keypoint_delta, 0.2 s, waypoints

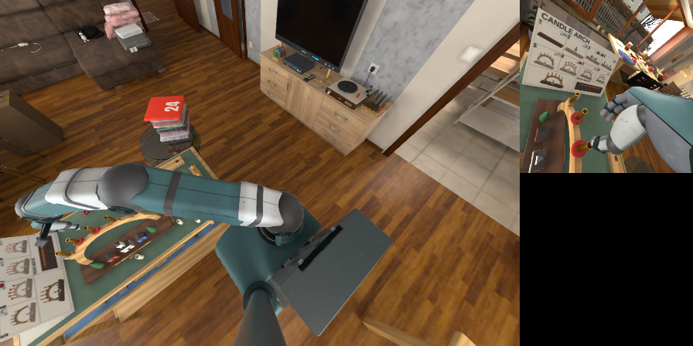R -695 649 141, 1 100 0, -100 1 3, 39, tips 15 20 124, 24 74 125, 7 74 126. Base. Camera 1711, 0 87 50, 100 0 0

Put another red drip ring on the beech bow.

R531503540504499497495499504t500500500i500500500m500500500 B500500500
